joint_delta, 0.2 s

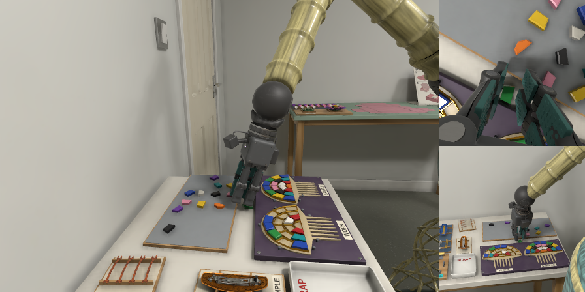R joints 132 -6 38 100 120 32 66, 734 162 40, 30 7 -95, 22 -97 -1, 24. Torso joints 522. Camera 689 742 338, 16 -94 -29, -99 -15 -4

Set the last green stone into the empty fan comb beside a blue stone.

R494495494499494492507500
